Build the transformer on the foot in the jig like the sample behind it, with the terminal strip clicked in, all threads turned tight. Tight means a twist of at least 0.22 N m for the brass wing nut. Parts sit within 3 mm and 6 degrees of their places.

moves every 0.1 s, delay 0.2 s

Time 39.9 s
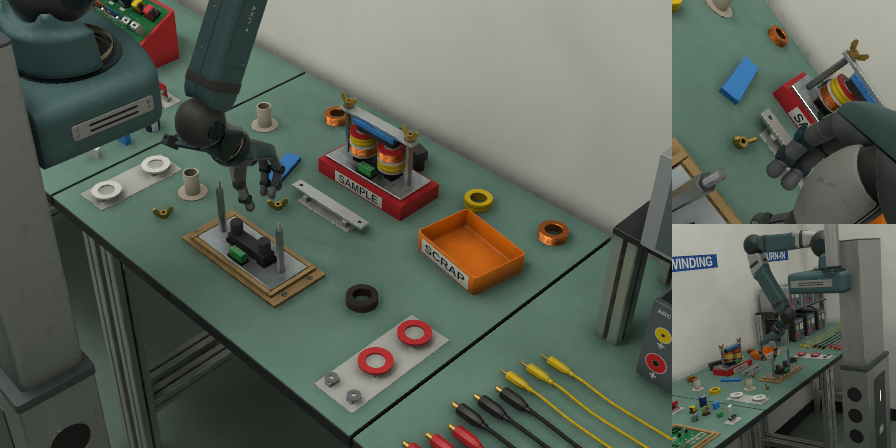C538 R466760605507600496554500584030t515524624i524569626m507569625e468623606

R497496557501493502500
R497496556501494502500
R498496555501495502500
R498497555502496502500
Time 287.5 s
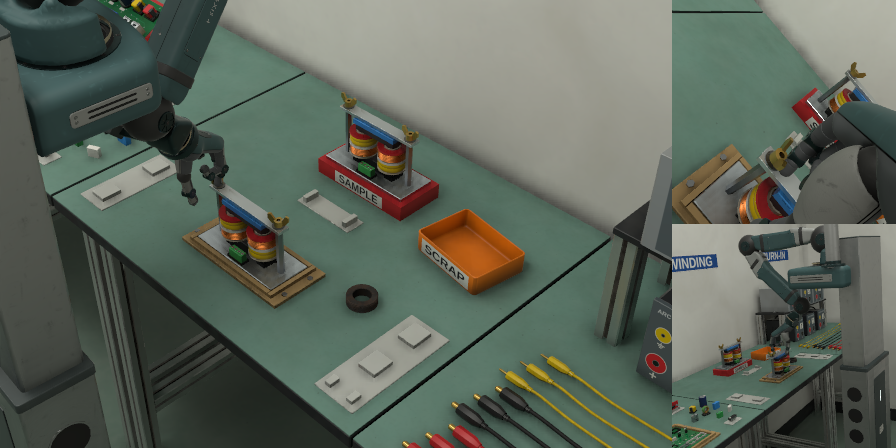C538 R444749590500600500553500585026t515519624i514577625m507544574e460627612

R511501519500500500500
R519501508500505501500i500503500
R521500497500509501500i500504500
R516500486500509500500i500505500
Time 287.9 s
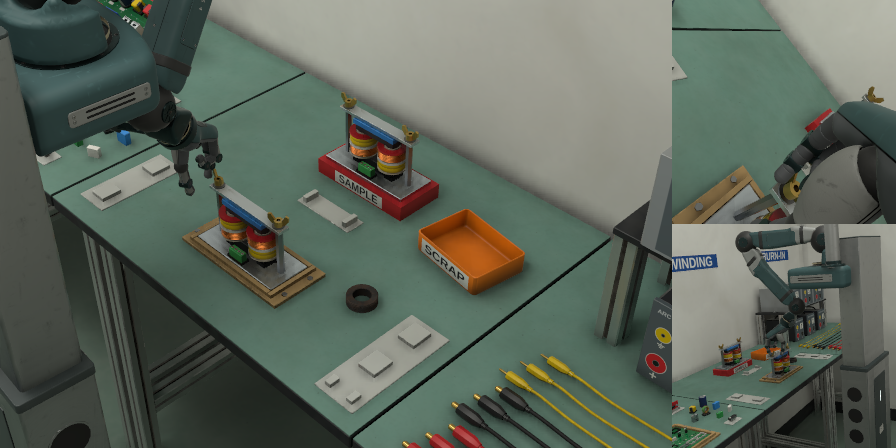C538 R445749598500600500550500587022t515519624i516570625m507544574e460622612

R509500480500508500500
R499501480i499502500
R491501484500500500500
R488501491499497500500i499497500
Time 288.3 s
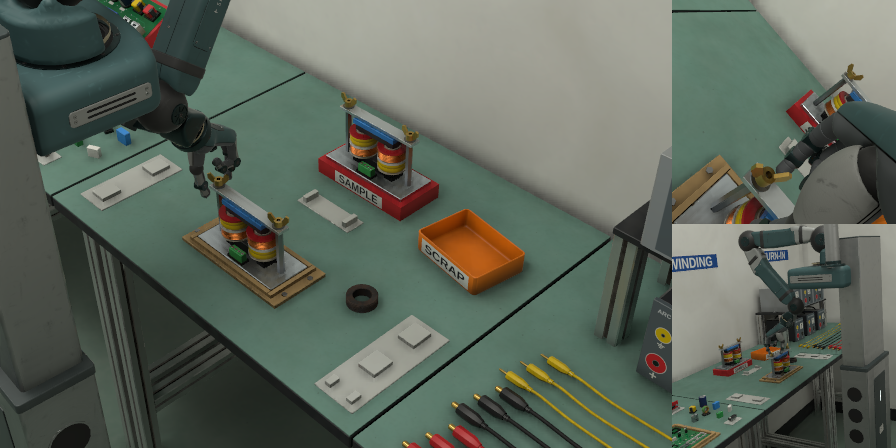C538 R451749592499600500560500580026t515519624i516577625m507544574e467625607

R489501497499497500500
R493500499500498500500i500494500
Ri501493500
Ri501493500
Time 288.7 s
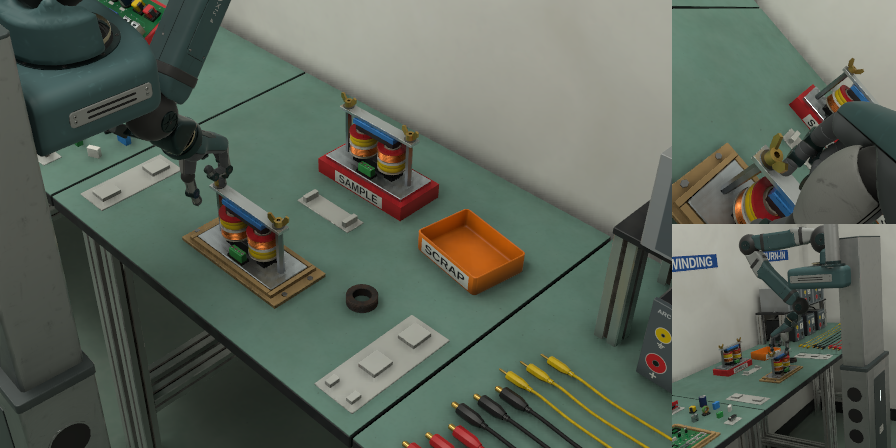C538 R447750590500600500558500582027t515519624i514579625m507544574e465627609

Ri501493500
hold
R495500500500498500500i501494499
R489500502500495500500
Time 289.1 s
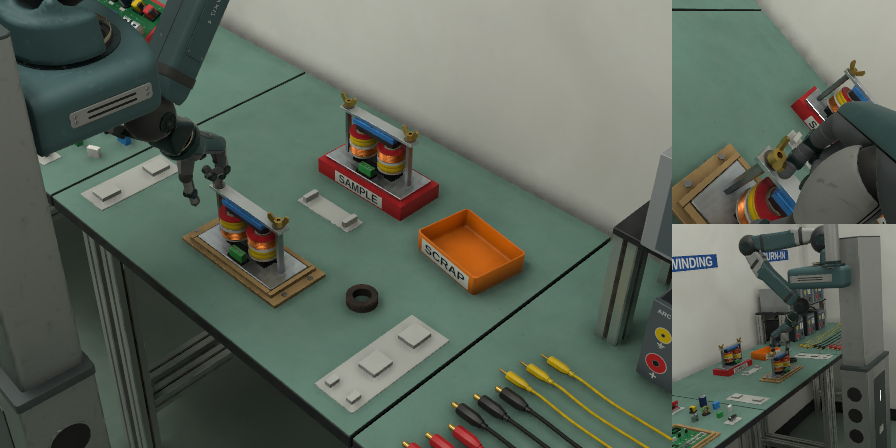C538 R447750589500600500557500582025t515519624i514575626m507544574e465628609

R486500508500493500500i502495499
R488500516500491500500i502497500
R497500520
R508500519i501502500
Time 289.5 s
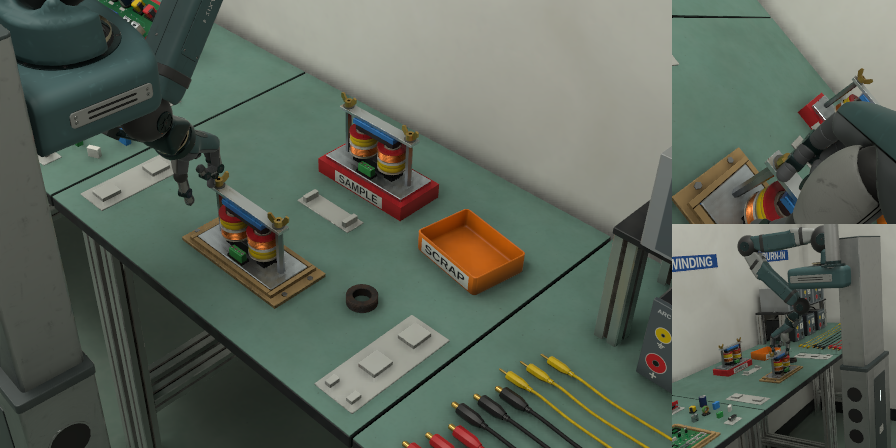C538 R443749591500600500551500586023t515519624i515570625m507544574e458627613

R516500511500503500500i500505501
R521500501500508500500i499506501
R518500490500509501500i499507501
R513500482500509500500i498507500
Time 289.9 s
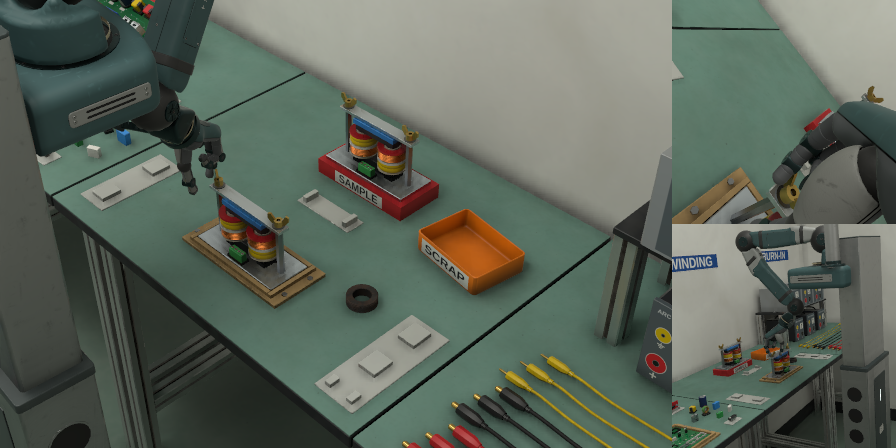C538 R446750597500600500551500586022t515519624i517569625m507544574e461622611

R503501479500506500500
R492501480
R484500487499497500500i499498500
R479500497499492500500i499496500
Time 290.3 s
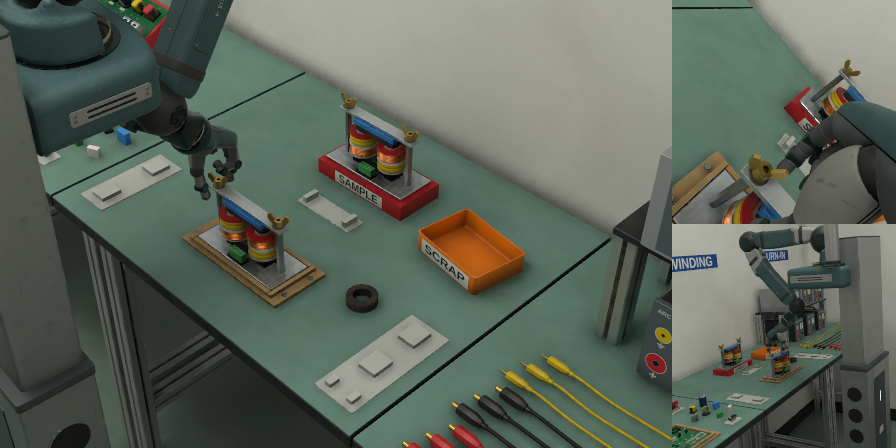C538 R450750591500600500560500580027t515519624i515579625m507544574e467626607

R482501506500491500500i500494500
R489501512500493500500i502493500
R495501515500495500500i502495500
R500500514
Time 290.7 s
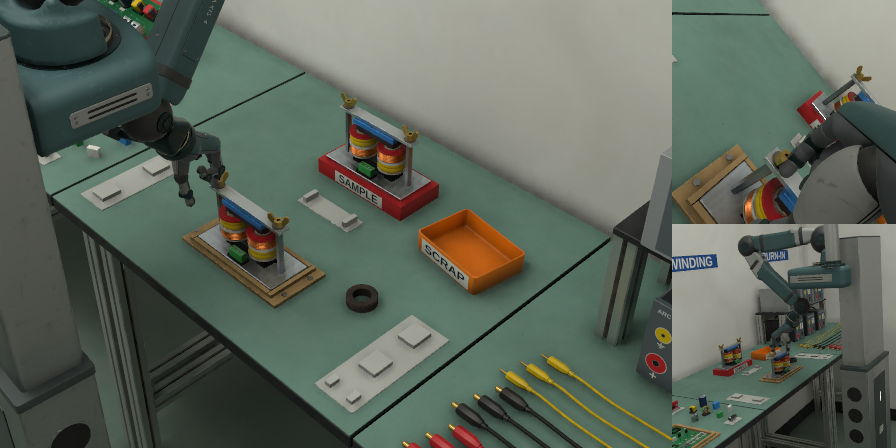C538 R443750590500600500552500585026t515519624i513577625m507544574e460628612

R503501511
R505502508
R506501506500501500500i500504500
R505501504i500506500
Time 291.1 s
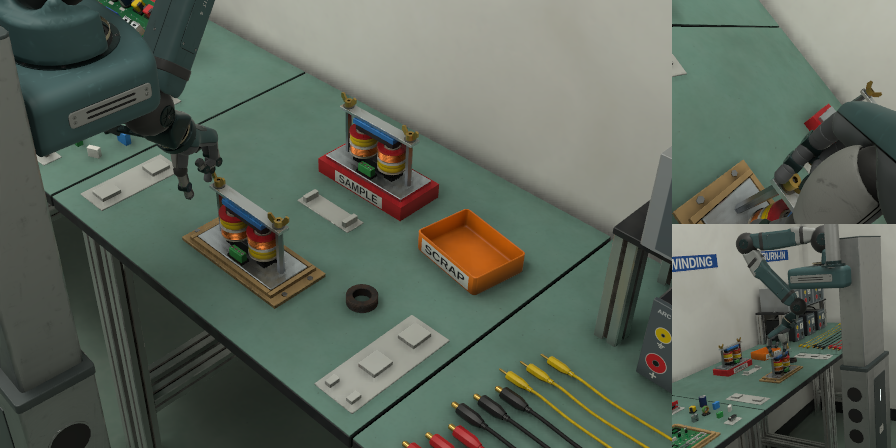C538 R444750595500600500550500587022t515519624i516569625m507544574e459625613

R504501503495492496500i500507501
R505500502488478490500i499509501
R506499502484469486500i499509501
R506499502484466485500i498509501
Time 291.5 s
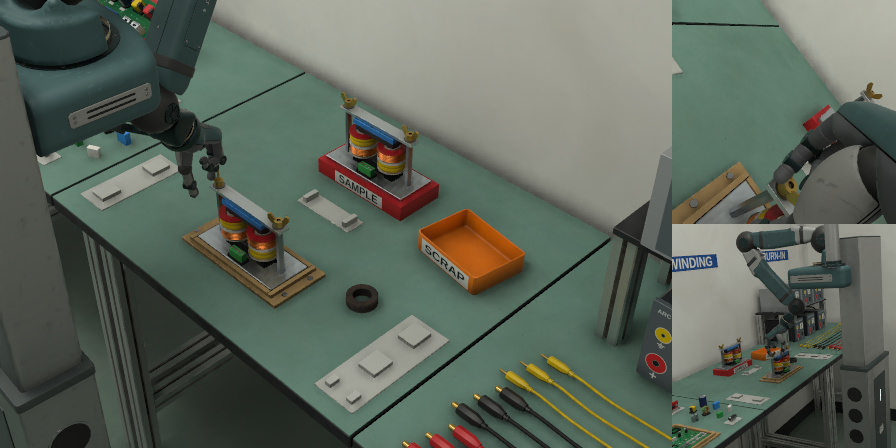C538 R445750596505600495542502591022t515519624i516570625m507544574e458621613

R505499501487464483500i498508501
R505499501489463481500i498508500
R506500501492461477500i498507500
R505501501496460473500
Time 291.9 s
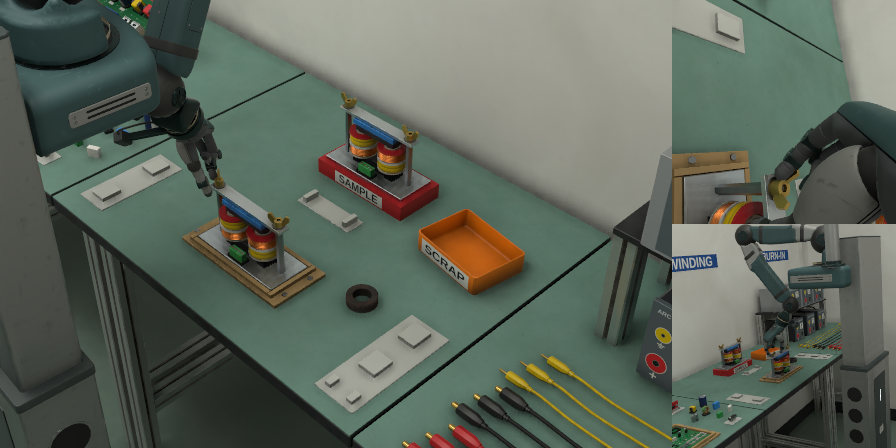C538 R448749595534593485496518598024t515519624i516574626m507544574e455617614

R503501499499470478500i498502500
R501501500500487489500i499500500
hold
R501500500500500500500i500497500
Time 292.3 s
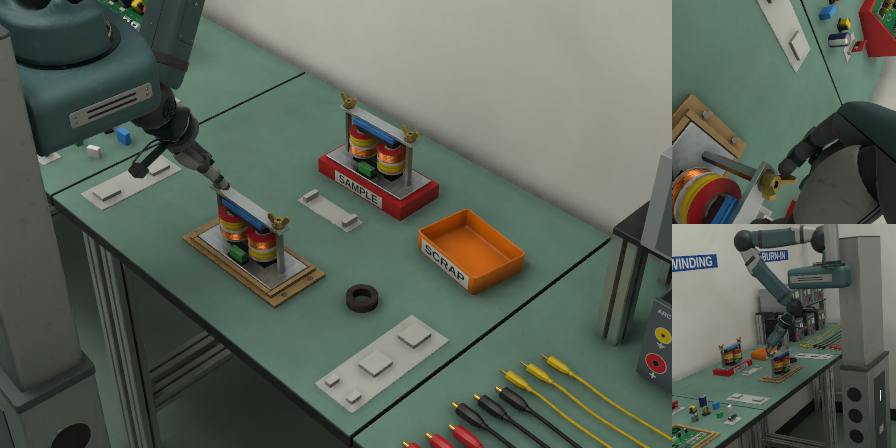C538 R451749596565576505458530586027t515519624i514580625m507544574e453625616

Ri501500500
R499501502500499500500t500511500
R497504506500498500500
R497504507500498500500t500511500
R498502504t500499500i500496500
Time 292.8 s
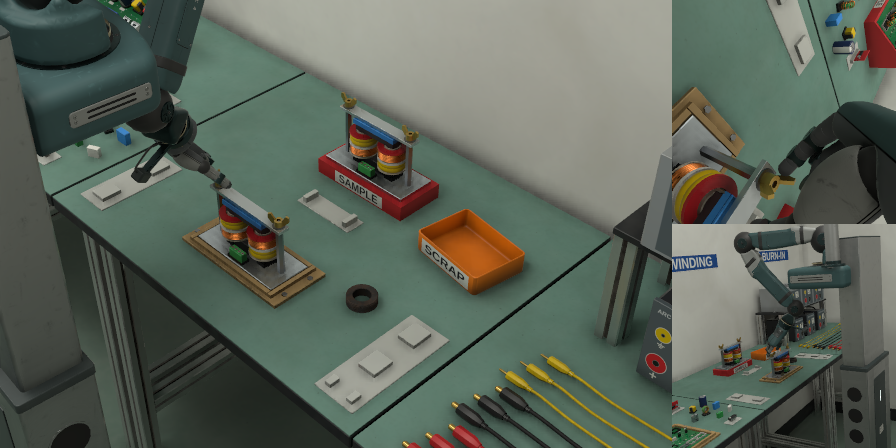C538 R450749597565576506457530585023t515524624i515579625m507544574e452625617

Rt501502499i501491499m500500499
Rt502507497i501487498m500500497
Rt502510497i501488498
Rt502512497i501490498m500500497
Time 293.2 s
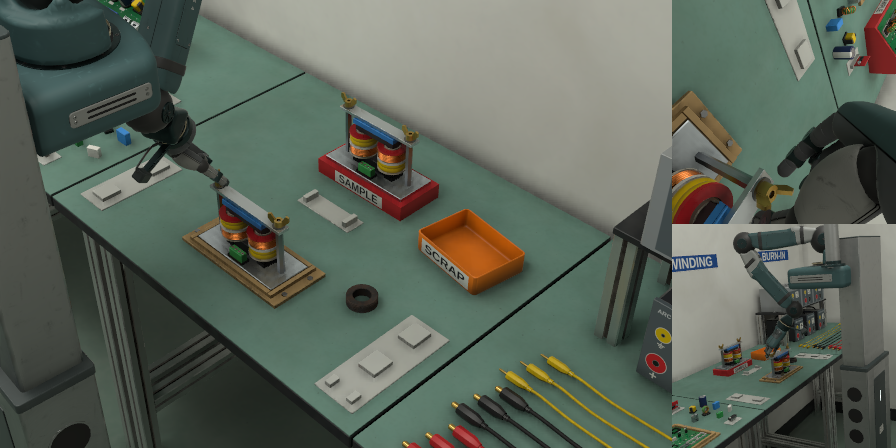C538 R450750599565576508455530584016t514527624i515573625m507544574e451625617

R500500501499506505500i501493499m500500497
R501499502499515512500t502511497m500500497
R502498503499521515500t502512497i500496499m500500497
R502499502500522514500m500500497
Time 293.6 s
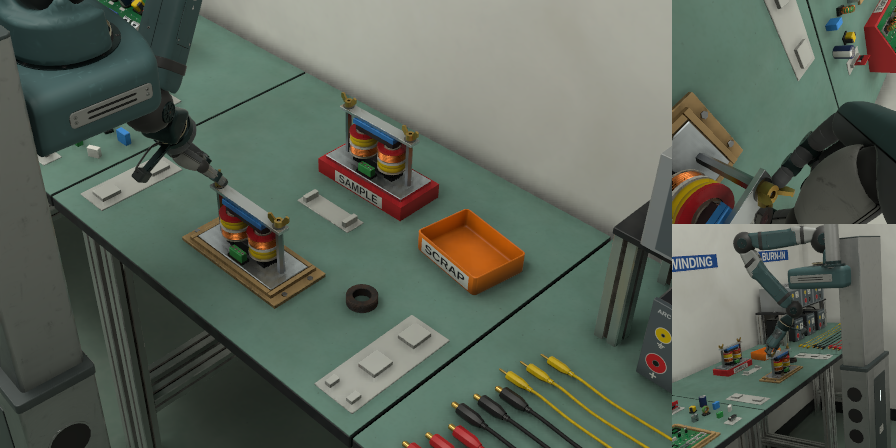C538 R450750599561579503459529587009t514530623i517563623m507544570e451622616

R502499502502522513500i500496499m500500497
R502499502504523512500t504512497i500495499m500500497
R502499501505523512500m500500497
R503499501505523511500
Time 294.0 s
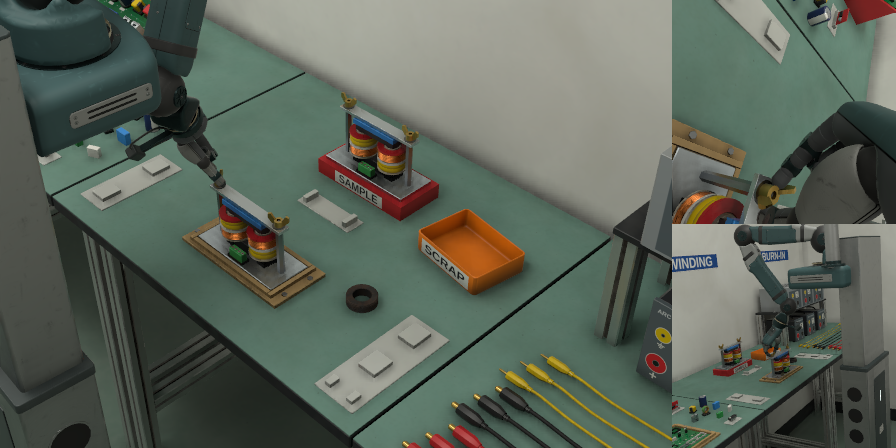C538 R450750599542590487483521596007t512531623i516563623m507544566e454616614

R503499501506522510500t504511498m500501498
R502500500507521509500t504512498i501494499
R502500500508520508500
R503500500508520508500
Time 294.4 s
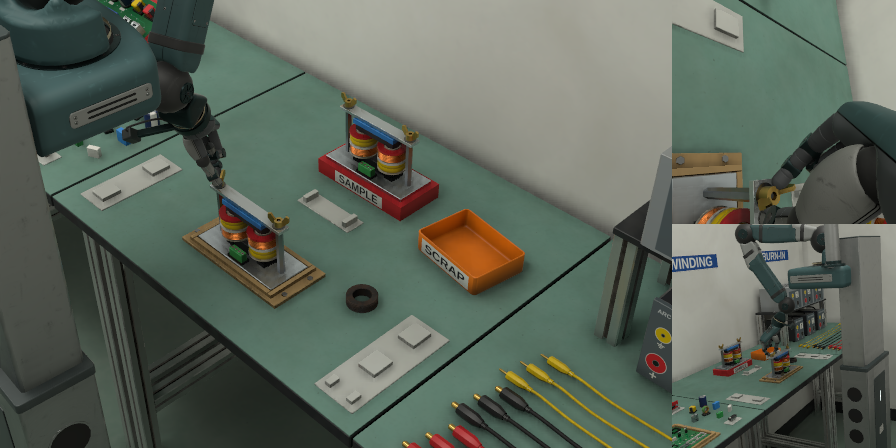C538 R450750599523596484512513598006t511532623i516562624m507545563e457616613

R503500499509521508500t506511497
R503500499509521508500
R502500499509520508500
R502500499509520508500
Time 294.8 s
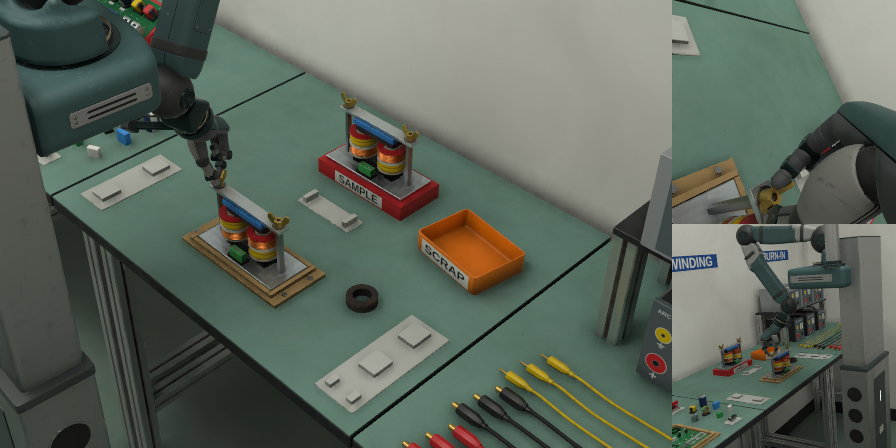C538 R450750599507599491539505592004t509534623i516562624m507545563e460618611

R503500499509520509500
R504500498509520509500
R504500498509521509500t508511498i500492498
R503501498509521510500
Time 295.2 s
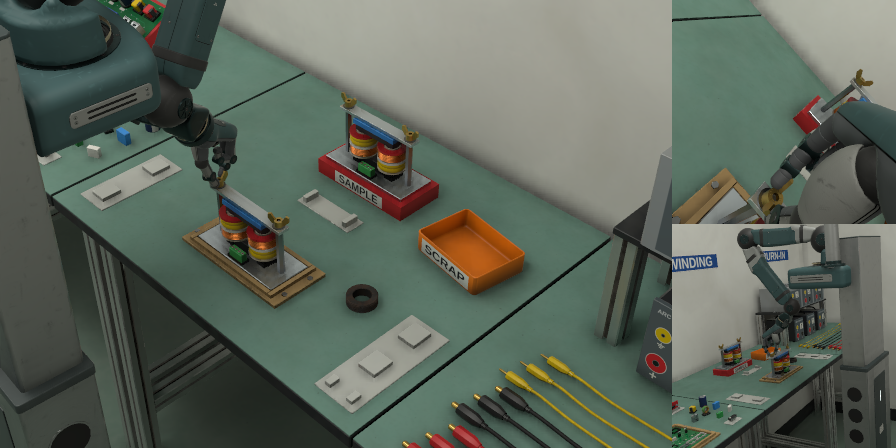C538 R450750599493600504563501578003t508535623i517562624m507545563e463622610

R503501497510520509500
R503501496511520509500t509512497i500492497
R503501497509516507500
R502501497505508503500
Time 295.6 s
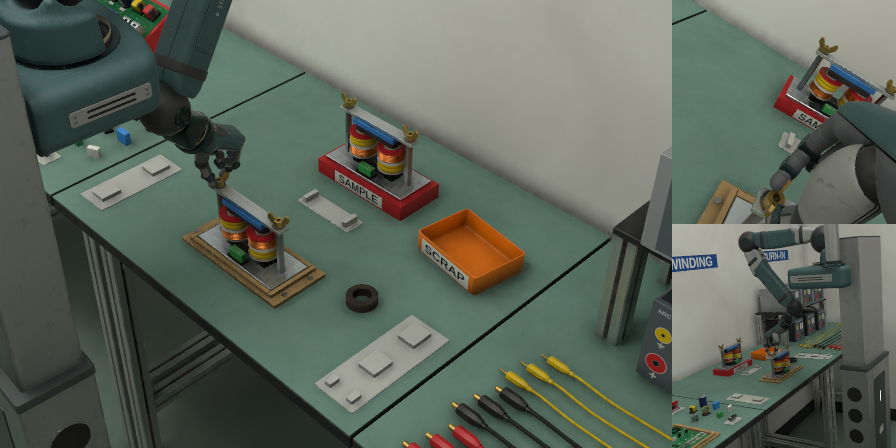C538 R450750599483596521582502557002t507536623i517561624m507545563e465626608

Rt509506500i499498500m500500501
Rt509505500i499499500m500499503
hold
R502501498t509505499i500497499m500499503
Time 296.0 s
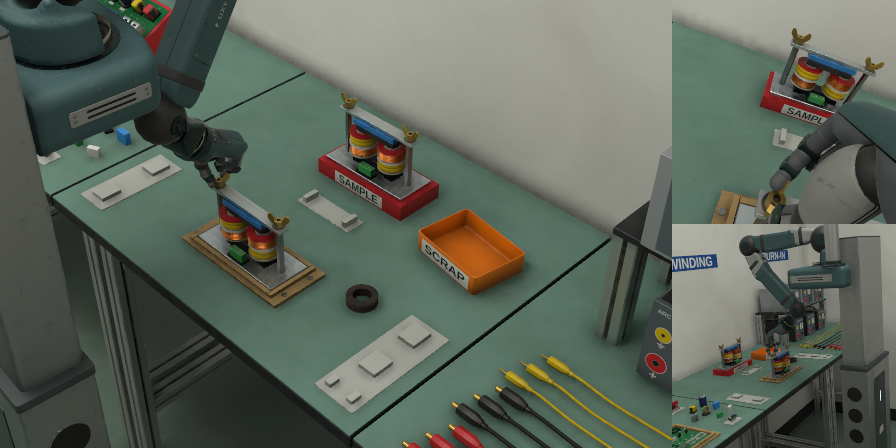C538 R450750599481594528587503549002t507535623i517561624m507545563e466628608

Rt509506499i500496499
R502501498499499499500t509500501i499501501m500500502
R502501499497496498500t507480504i497520503m500500504
R502501499495492496500t508461502i498536501m499500506
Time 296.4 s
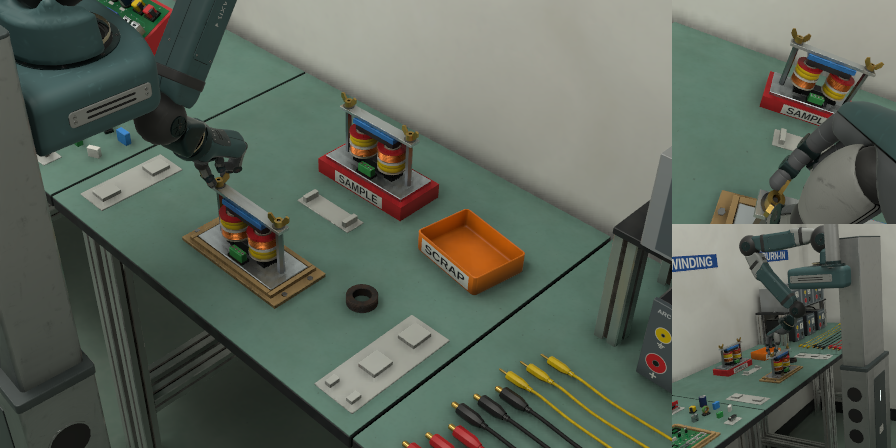C538 R450750599482594528587502550002t507535623i517561625m507544567e466628608

R501501499493489495500t504456499i498540499m499500506
R500500500492487494500t504465495i500529495m500500505
R500499500492487494500t502483496i501514497
R500496501494488495500t502494499i500505499m500500501
